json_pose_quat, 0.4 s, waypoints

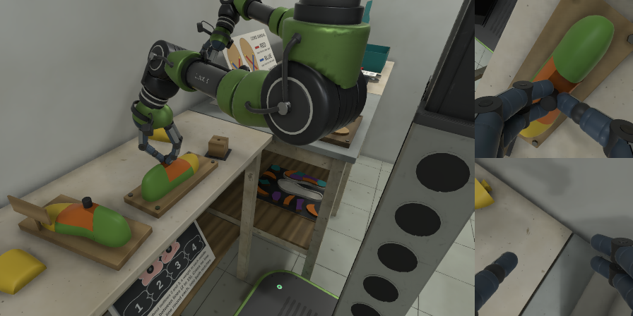R 619 -231 1023, 47 19 -86, 68 -71 21, 70, tips 0 -44 146, 12 43 147, -12 43 147. L 416 159 916, -13 -10 -99, 81 56 -17, 3, tips 0 10 143, 12 -9 145, -12 -11 146. Base. Camera -56 574 1312, 45 -71 -54, -83 -56 5
{"right": {"position": [0.619, -0.231, 1.023], "rotation": [0.006, 0.885, 0.384, 0.262], "gripper": 0.070, "thumb": [0.000, -0.044, 0.146], "index": [0.012, 0.043, 0.147], "middle": [-0.012, 0.043, 0.147]}, "left": {"position": [0.416, 0.159, 0.916], "rotation": [0.035, -0.465, -0.881, 0.077], "gripper": 0.003, "thumb": [0.000, 0.010, 0.143], "index": [0.012, -0.009, 0.145], "middle": [-0.012, -0.011, 0.146]}, "base": [0.000, 0.000, 0.000]}

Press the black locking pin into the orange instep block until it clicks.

{"right": {"middle": [-0.012, 0.044, 0.147]}, "left": {"position": [0.416, 0.159, 0.903], "rotation": [0.035, -0.465, -0.881, 0.076], "gripper": 0.000, "thumb": [0.000, -0.015, 0.129], "index": [0.012, 0.012, 0.134], "middle": [-0.012, 0.013, 0.135]}}
